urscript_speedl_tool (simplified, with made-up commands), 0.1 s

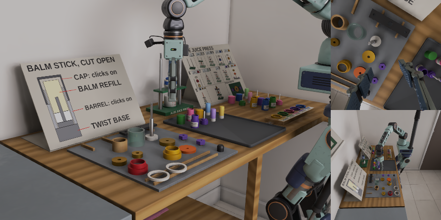R 26 274 1247, 0 100 0, -2 0 100, 68. Base. Camera 441, 0 26 97, 100 -1 0

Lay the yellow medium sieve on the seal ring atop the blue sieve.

speedl(in_tool([0.003, -0.225, 0.076, 0.00, 0.00, 0.00]), a=5)
rq_move(130)
set_base([0.000, 0.000, 0.00])
